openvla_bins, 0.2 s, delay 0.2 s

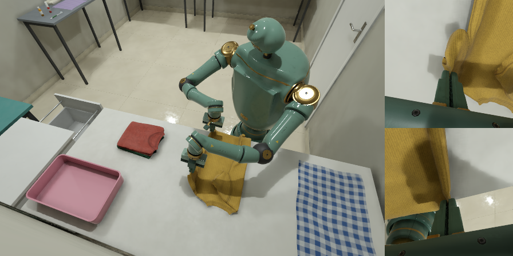R 115 9 1159, 0 54 84, -95 -26 17, 2. L -2 204 964, -9 72 69, 95 27 -16, 2. Base. Camera 964, -3 -62 -78

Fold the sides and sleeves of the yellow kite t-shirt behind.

138 128 122 134 121 133 0 143 127 119 132 118 136 0 128 128 128
